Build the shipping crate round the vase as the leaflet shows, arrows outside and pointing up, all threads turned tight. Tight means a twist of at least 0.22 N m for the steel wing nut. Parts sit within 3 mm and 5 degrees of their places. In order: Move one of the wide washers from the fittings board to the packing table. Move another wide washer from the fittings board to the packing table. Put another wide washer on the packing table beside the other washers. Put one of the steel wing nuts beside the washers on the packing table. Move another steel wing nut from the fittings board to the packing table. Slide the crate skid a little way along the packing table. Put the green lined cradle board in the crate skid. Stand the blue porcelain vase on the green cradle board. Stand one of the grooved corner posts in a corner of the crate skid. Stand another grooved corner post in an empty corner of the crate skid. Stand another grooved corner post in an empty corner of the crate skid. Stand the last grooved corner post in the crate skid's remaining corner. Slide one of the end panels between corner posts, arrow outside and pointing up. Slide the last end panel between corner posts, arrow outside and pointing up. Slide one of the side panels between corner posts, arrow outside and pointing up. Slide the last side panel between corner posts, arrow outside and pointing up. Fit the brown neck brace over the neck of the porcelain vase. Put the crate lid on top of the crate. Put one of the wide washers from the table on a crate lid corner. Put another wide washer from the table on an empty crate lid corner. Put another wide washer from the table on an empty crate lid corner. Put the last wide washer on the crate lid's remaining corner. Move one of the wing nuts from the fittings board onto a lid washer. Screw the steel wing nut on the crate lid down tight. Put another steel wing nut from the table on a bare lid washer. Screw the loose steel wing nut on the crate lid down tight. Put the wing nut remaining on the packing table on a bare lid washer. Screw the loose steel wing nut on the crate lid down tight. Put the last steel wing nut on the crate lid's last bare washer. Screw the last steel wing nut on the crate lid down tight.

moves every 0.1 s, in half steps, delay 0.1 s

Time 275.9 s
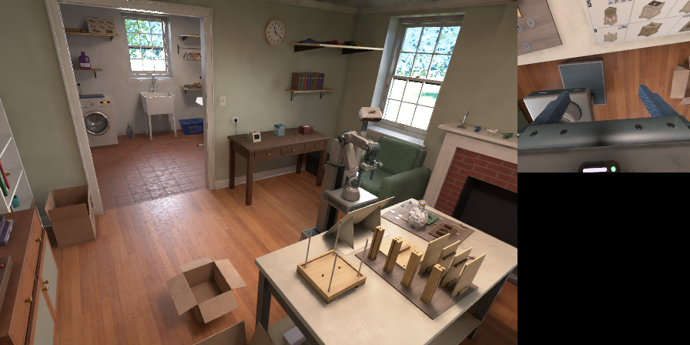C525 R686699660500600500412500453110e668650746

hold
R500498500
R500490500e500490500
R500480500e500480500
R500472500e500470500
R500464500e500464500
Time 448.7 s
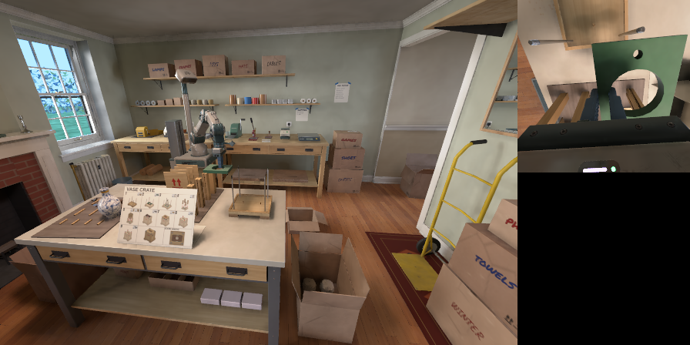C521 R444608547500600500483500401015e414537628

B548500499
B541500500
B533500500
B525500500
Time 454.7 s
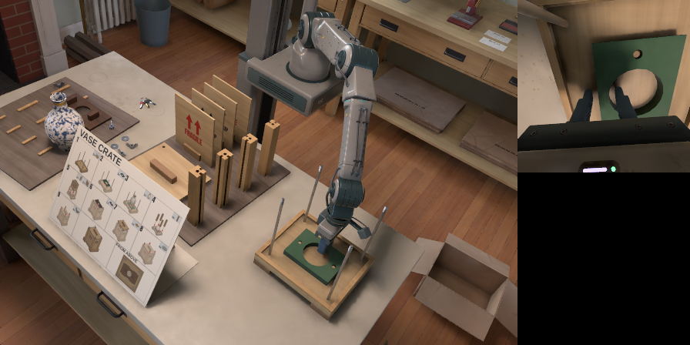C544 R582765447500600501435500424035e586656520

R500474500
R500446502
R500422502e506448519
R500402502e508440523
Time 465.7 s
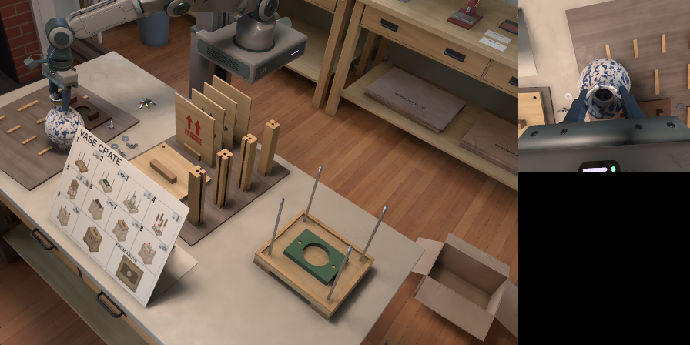C544 R373732538489598485423501564047e455655590

R507404507
R511402507
R513402509
R515402512
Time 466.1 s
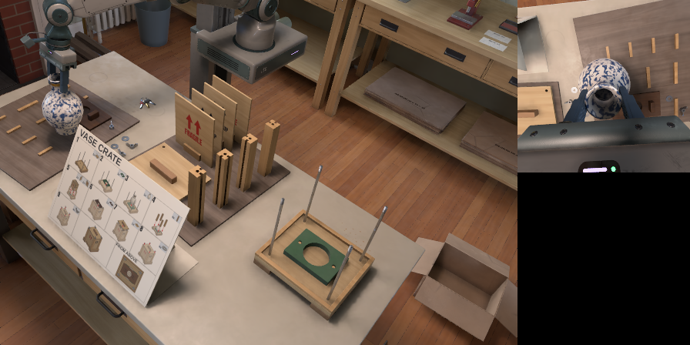C544 R375714539489598484423501563047e458646591

R515404512
R515404512
R515406512
R517408512
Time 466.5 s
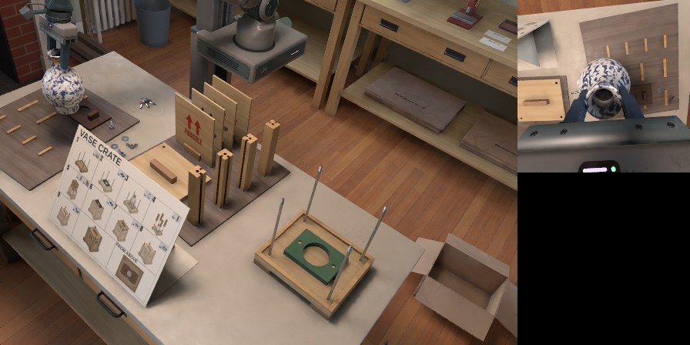C544 R378692541489598484423501563047e462634595

R521416506
R528424501
R539440494
R549450489e547460493
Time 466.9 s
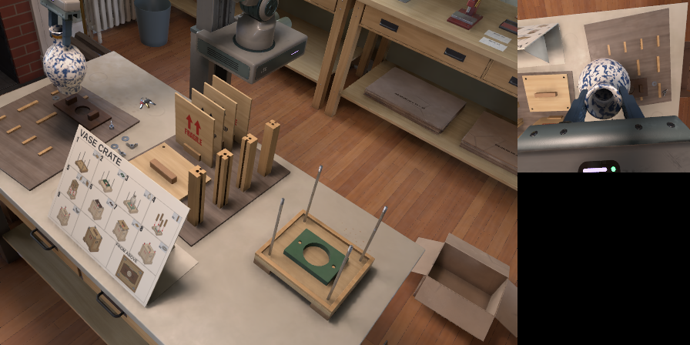C544 R382677542489598484423501563047e464630597

R562464483e560456488
R571476473e565456493
R580488468e567458493
R584494467498500500500e569460493
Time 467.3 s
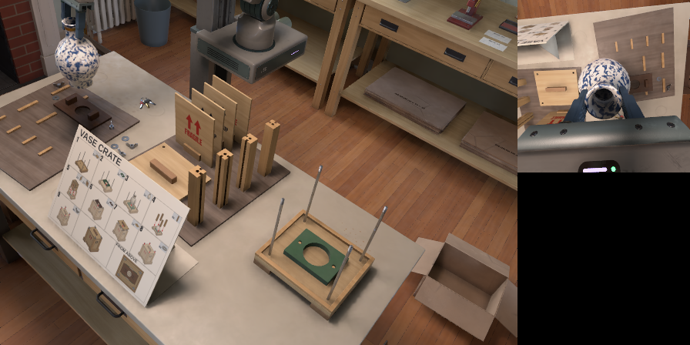C544 R396670537488598485423501563047e479619594

R586496465
R588496463
R588496463
R586496465
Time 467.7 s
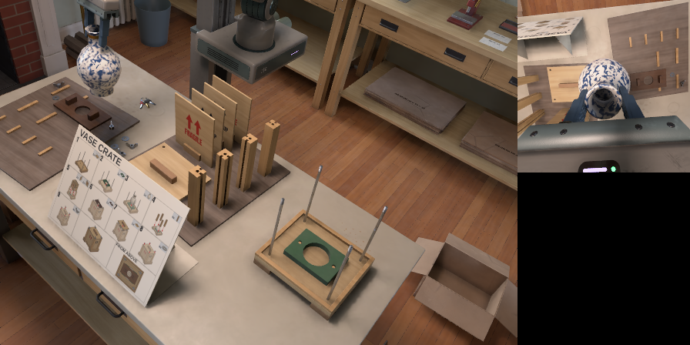C544 R412669530488598484423501563047e489613593

R586496465
R586496463
R588496463
R588496463
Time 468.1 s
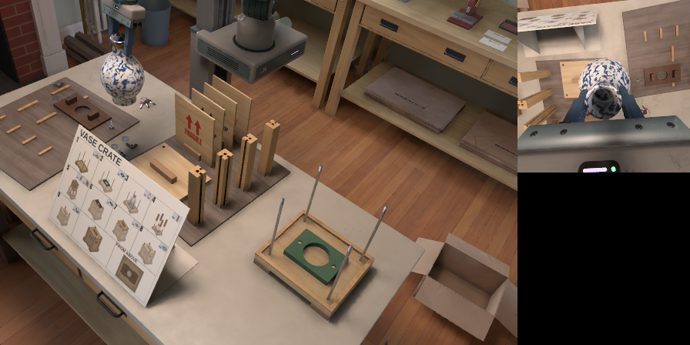C544 R430669522488598484423501563047e501609593

R586496463
R586496463
R586496463
R588496463
